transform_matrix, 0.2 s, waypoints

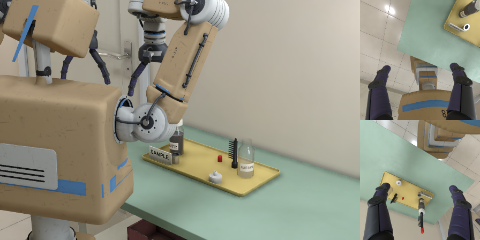R 284 -202 315, 0 0 -100, 0 100 0, 126, tips 0 -74 146, 0 73 147. L 404 68 304, 0 0 -100, 1 -100 0, 126, tips 0 74 146, 0 -74 147. Base. Camera -1236 -713 838, 90 26 -35, 28 -96 0
right matrix: -1.000 -0.004 -0.002 0.284 -0.004 1.000 0.001 -0.202 0.002 0.001 -1.000 0.315; gripper: 0.126; thumb: 0.000 -0.074 0.146; index: 0.000 0.073 0.147
left matrix: 1.000 0.008 0.001 0.404 0.008 -1.000 -0.001 0.068 0.001 0.001 -1.000 0.304; gripper: 0.126; thumb: 0.000 0.074 0.146; index: 0.000 -0.074 0.147
base: 0.000 0.000 0.000

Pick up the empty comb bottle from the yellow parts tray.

right matrix: -0.999 -0.049 0.020 0.308 -0.049 0.999 0.003 -0.230 -0.020 0.002 -1.000 0.310; gripper: 0.108; thumb: 0.000 -0.062 0.146; index: 0.000 0.061 0.147
left matrix: 0.991 0.130 0.016 0.399 0.131 -0.989 -0.072 0.046 0.007 0.074 -0.997 0.274; gripper: 0.108; thumb: 0.000 0.062 0.146; index: 0.000 -0.062 0.147
